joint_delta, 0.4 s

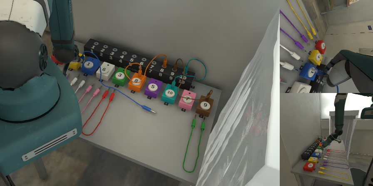R joints -53 74 109 -54 -59, 388 403 846, 67 3 -75, -11 99 -6, 2, tips 18 35 124, 16 58 126, 7 45 63. Torso joints 831. Base. Camera -12 -411 1653, 46 48 -75, 79 -60 9

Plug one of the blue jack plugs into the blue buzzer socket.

R524541325641391498t501515495i503485494m500500500
